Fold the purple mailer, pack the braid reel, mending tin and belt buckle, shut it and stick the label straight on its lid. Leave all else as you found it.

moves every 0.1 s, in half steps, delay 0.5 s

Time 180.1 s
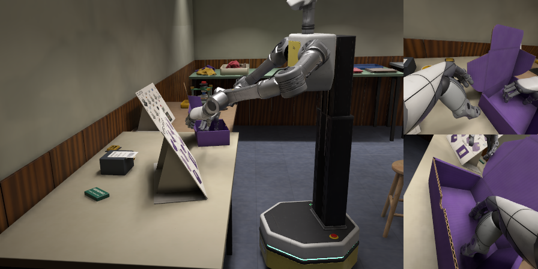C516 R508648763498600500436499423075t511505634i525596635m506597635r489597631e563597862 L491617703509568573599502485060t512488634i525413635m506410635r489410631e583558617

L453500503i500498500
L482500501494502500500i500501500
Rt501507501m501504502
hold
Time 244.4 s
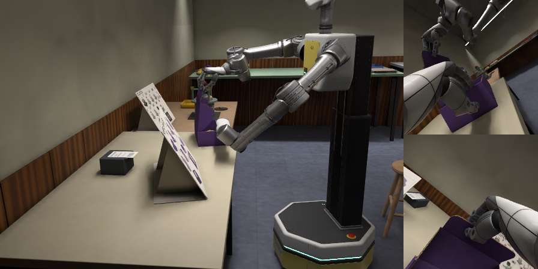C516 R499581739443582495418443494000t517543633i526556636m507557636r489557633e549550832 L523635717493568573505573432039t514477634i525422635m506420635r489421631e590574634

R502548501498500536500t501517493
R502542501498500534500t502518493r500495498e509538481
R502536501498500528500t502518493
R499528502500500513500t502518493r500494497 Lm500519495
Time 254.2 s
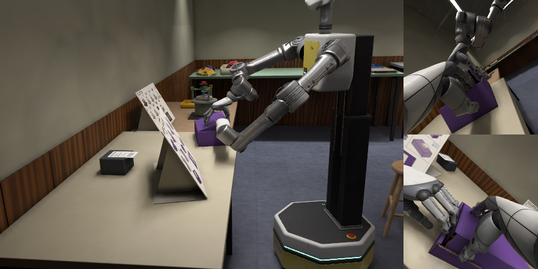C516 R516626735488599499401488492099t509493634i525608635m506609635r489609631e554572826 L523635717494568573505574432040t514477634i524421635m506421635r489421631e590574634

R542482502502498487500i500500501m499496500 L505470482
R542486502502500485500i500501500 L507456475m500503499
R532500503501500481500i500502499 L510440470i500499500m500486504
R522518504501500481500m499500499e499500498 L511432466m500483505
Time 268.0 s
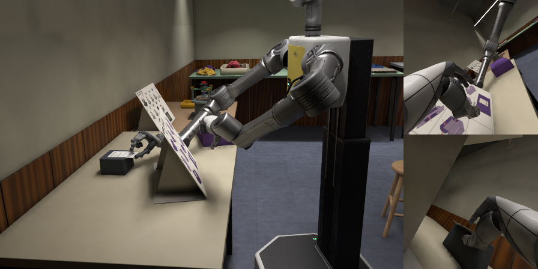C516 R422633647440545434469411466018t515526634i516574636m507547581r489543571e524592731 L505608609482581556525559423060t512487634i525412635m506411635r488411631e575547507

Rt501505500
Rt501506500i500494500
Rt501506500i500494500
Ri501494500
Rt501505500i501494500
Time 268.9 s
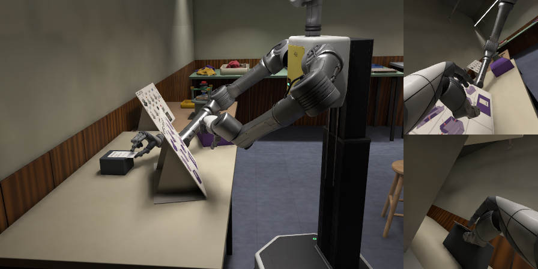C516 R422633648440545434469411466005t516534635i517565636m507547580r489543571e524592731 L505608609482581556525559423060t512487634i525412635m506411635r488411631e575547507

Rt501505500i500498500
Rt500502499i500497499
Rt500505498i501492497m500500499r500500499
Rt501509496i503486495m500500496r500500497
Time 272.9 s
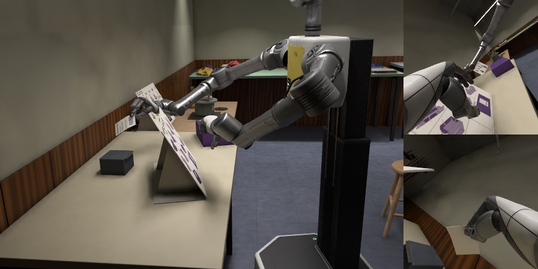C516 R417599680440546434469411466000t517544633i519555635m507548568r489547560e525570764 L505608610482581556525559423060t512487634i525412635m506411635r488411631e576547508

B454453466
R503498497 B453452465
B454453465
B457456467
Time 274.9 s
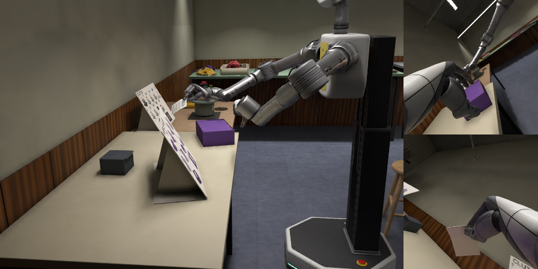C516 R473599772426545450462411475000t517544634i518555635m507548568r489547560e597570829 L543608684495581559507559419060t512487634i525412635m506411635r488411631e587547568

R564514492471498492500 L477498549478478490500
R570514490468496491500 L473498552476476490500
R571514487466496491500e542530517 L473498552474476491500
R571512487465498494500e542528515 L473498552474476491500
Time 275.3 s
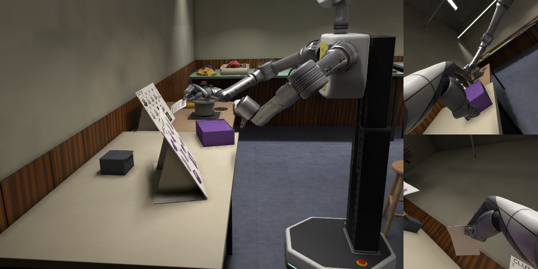C516 R476600771427544448462410478000t517544634i518555635m507548568r489547560e598571829 L541608686495583556511556418060t512487634i525412635m506411635r488411631e587547568

R573514485465498494500 L472498552476476490500
R573516485465496494500 L473498552476476490500
R571514487465496494500 L473498552474476491500
R571514485466496491500 L472498552474474491500
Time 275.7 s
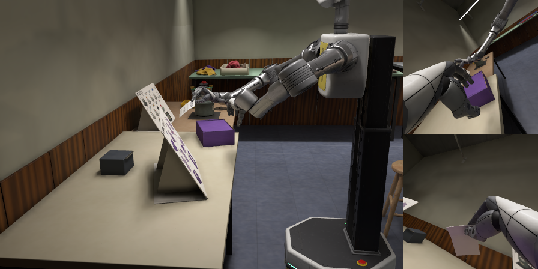C516 R489602769430535437456410498000t517544634i518555635m507548568r489547560e608577834 L536609695494591540528540413060t512487634i525411635m506411635r488411631e577545575

R565512487469496493500e535522504 L472498552474474491500
R557510487474496495500 L472500552474476491500
R535506492482498497500 L472500552474476491500
L472500552476476490500
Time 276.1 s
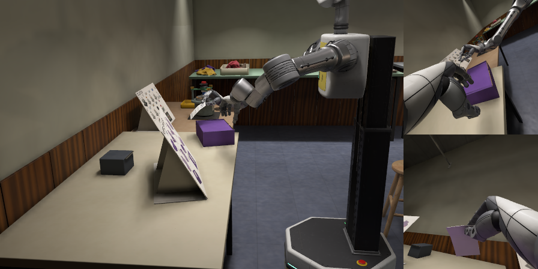C516 R502605766432524430452414517000t517544634i518555635m507548568r489547560e618583837 L530610704495597525543525413060t512487634i525411635m506411635r488411631e565541588

L472498548476478490500
L477498542479480492500
L486498525486488496500e482478559
Le493492527
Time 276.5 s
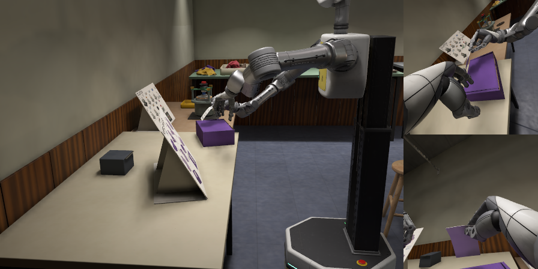C516 R513607764434514426448420531000t517544634i518555635m507548568r489547560e625587838 L524610714500600507559506420060t512487634i525411635m506411635r488411631e553535606

L501498498
hold
hold
L502498499
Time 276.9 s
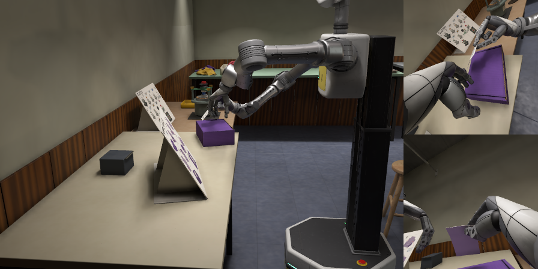C516 R513607764435513425448421532000t517544634i518555635m507548568r489547560e625587837 L520611722507600493569491428060t512487634i525411635m506411635r488411631e547529623

L501498498
hold
hold
L503498497
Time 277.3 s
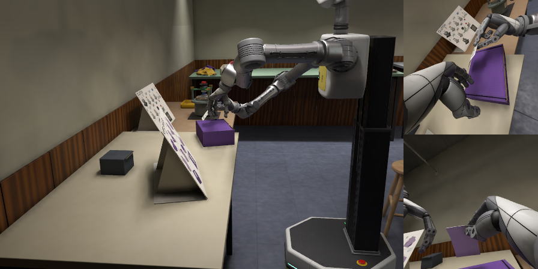C516 R513607764435513425448421532000t517544634i518555635m507548568r489547560e625588838 L520611722506600493569491428060t512487634i525411635m506411635r488411631e547529623

hold
hold
R505514496508498500500
R507530494514494498500
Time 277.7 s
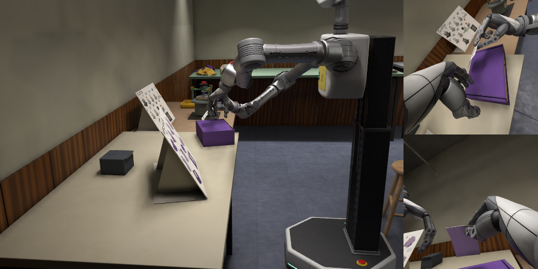C516 R513607764435513425448421532000t517544634i518555635m507548568r489547560e625588838 L520611722506600493569491428060t512487634i525411635m506411635r488411631e547529623

R505532494
R505524496506498498500
R510520497
R515520500
R519520501499500498500
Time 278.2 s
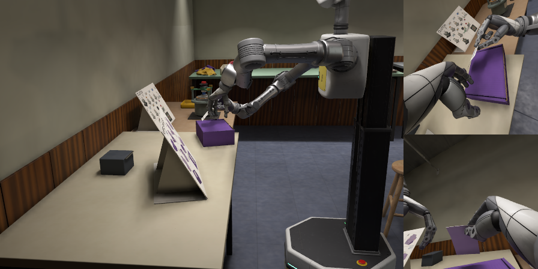C516 R514610764436517425447420527000t517544634i518555635m507548568r489547560e625587838 L520611722506600493569491428060t512487634i525411635m506411635r488411631e547529623

R521522502e504500499
R521524502502500493500e504498501
R519524501502500491500
R512516499
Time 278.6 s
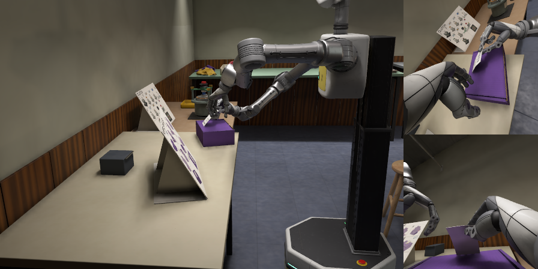C516 R515615764437519425446419525000t517544634i518555635m507548568r489547560e626589837 L520611722506600493569491428060t512487634i525411635m506411635r488411631e547529623

hold
hold
hold
hold
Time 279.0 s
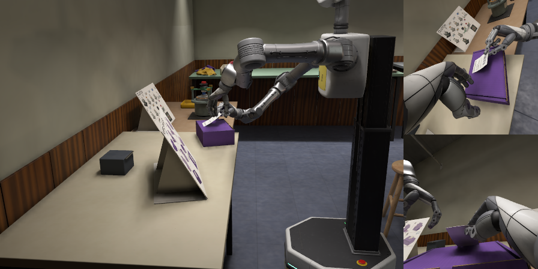C516 R519620764438522425443422524000t517544634i518555635m507548568r489547560e628589838 L520611722506600493569491428060t512487634i525411635m506411635r488411631e547529623

hold
hold
hold
R502500499503496495500
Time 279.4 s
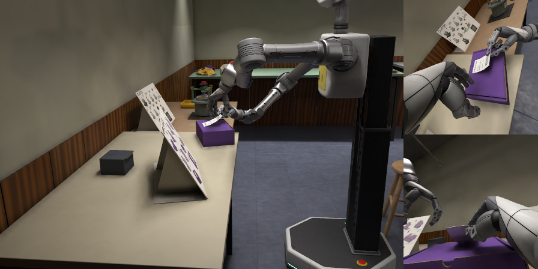C516 R519621764438523425442422524000t517544634i518555635m507548568r489547560e628589838 L520611722506600493569491428060t512487634i525411635m506411635r488411631e547529623

R501502504503494491500
R502502506503494489500
R502502506501494489500
R502500501502496491500
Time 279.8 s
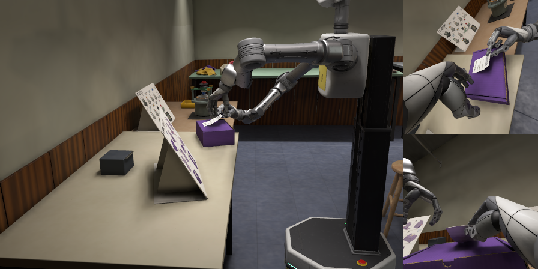C516 R519621764438523425442422524000t517544634i518555635m507548568r489547560e628589838 L520611722506600493569491428060t512487634i525411635m506411635r488411631e547529623

hold
hold
hold
L492504521
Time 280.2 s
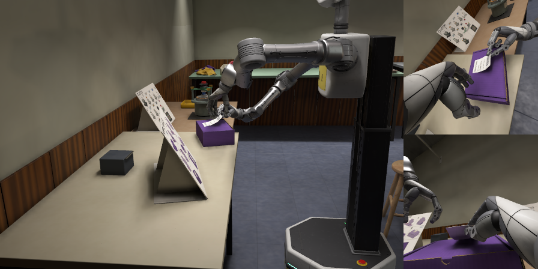C516 R520623765444529423435427520000t517544634i518555635m507548568r489547560e628586840 L520611722506600493569491428060t512487634i525411635m506411635r488411631e547529623

L481510547
L471516571
L465518581e486522587
L466520583e490522593
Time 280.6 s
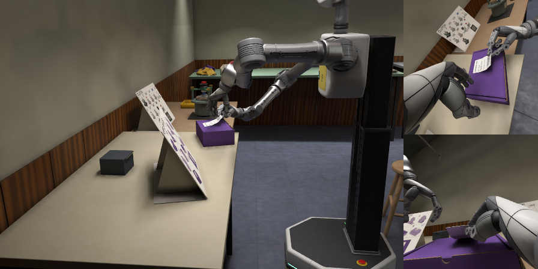C516 R520623765444530423434427520000t517544634i518555635m507548568r489547560e628585840 L520611722506600493569491428060t512487634i525411635m506411635r488411631e547529623

L470520576e494520587
L479526556
R501498498 L487536535
L495540520
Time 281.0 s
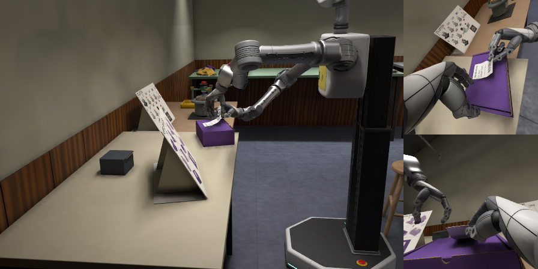C516 R520623765444530423434427520000t517544634i518555635m507548568r489547560e628585840 L514614735507600493569490428060t512487634i525411635m506411635r488411631e545532636

L499538511
L499530504
L502526499
L501522498
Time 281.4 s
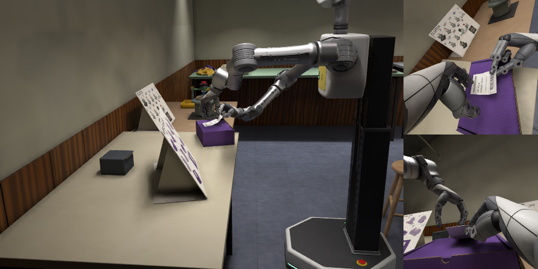C516 R520623766444530423434427520000t517544634i518555635m507548568r489547560e628585840 L509620747507599493569490428060t512487634i525411635m506411635r488411631e544537650

L501520498
L503514497
hold
hold
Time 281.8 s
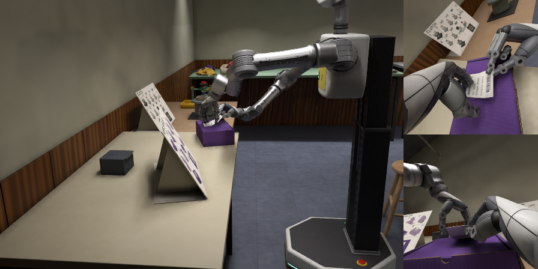C516 R519623765444530423434427520000t517544634i518555635m507548568r489547560e628585840 L508627749507600493569490428060t512487634i525411635m506411635r488411631e544543653

R501496498t501505498i501494498 Li500498501m501498501
R501494498t500499500i500499500 Li500497501
R501492498i500501500
R501492498t500499500 Li499496501m501497501
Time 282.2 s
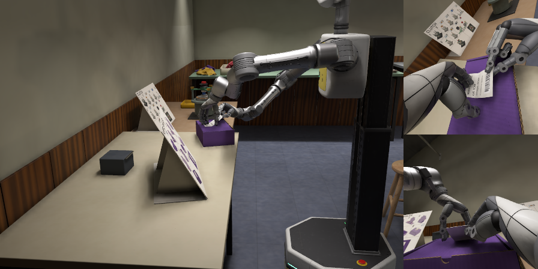C516 R520623765444530423434427520000t517544634i518555635m507548568r489547560e628585840 L508628749505600494569492428058t512487634i525413635m506412635r488411631e545545653

Ri500501500 Li499495501
Rt500500499i499506501
Rt499497499i498511501m500500501r500500501 Lm500497501
Rt499493499i498517500m500499506r500498505 Li500494500m500497501
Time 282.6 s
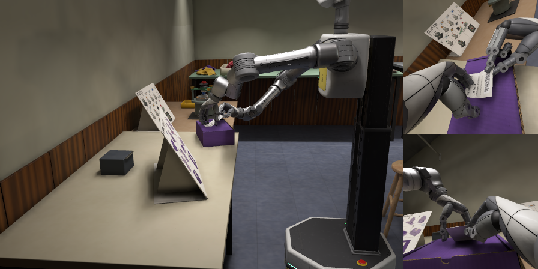C516 R519622765444530423434427520000t517542634i518556636m507548568r489547560e628585840 L508628749505600495569493428058t512487634i525414635m507413635r488411631e545545652

Rt498488499i498516498
Rt498489499i499508499m500499508r500499506 Li500494500m500497501
R507496502t499492499m500500506r500499506 Li500493500
R512496507t499496500m500500505r500499506
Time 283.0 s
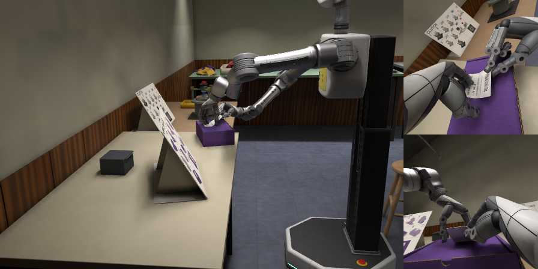C516 R519622765444530423434427520000t517539634i518558636m507548568r489547560e628585840 L508628749505600495569493428059t512487634i524413636m507412635r488411631e545545652

R518496511 Lm500496501
R521496515t500501500m500500502 Lm499496501
R526494517t500502500 Li500498500
R525494522t501505500
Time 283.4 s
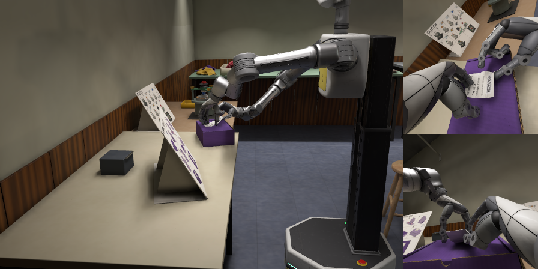C516 R520622765444530423434427520017t515526633i516572635m507547577r489545567e628585840 L508628749505600495569493428059t512487634i524412636m507412635r488411631e545545652

R527492529t501505501 Li501500500
R528490540e519470522
R526482553 Li501501500
R522474567t500501500
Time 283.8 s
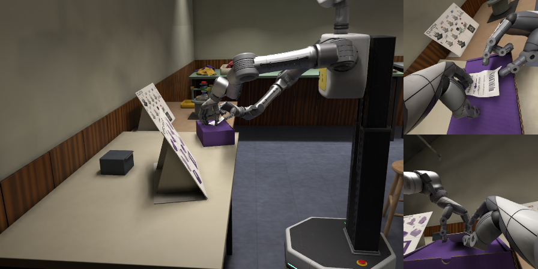C516 R523621768444530423434427520017t514525634i516571635m507547580r489544571e631583843 L508628750505600495569493428062t512487634i524408636m507411635r488411631e545545652

R517468580 Li500502500
R516462589
R514464583 Li500503500
R512470567e509460516 Lm499496502
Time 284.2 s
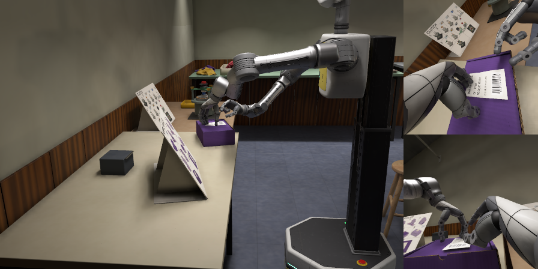C516 R529618778444530423434427520012t515530635i516571635m507547580r489544571e636577847 L508628750505600495569493428061t512487634i525409635m507411635r488411631e545545652

R507482538 Li500504500
R501492512
Li500504500
hold
